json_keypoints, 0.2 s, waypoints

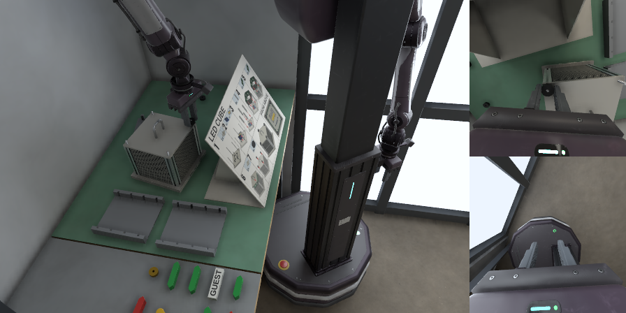R -40 -258 592, 0 0 -100, -100 0 0, 40. L 161 407 987, 0 0 -100, -55 83 0, 24. Base. Camera -733 555 1724, 66 -21 -72, -38 -92 -8
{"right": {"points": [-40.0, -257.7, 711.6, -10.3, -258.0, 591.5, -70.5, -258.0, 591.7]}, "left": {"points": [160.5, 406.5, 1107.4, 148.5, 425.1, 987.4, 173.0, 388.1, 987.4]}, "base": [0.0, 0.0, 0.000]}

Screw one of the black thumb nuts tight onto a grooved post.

{"right": {"points": [-40.2, -258.3, 711.4, -10.4, -258.6, 591.3, -70.5, -258.6, 591.5]}, "left": {"points": [160.5, 406.6, 1106.7, 159.4, 416.4, 986.7, 161.9, 396.5, 986.7]}, "base": [-0.1, 0.0, 0.000]}
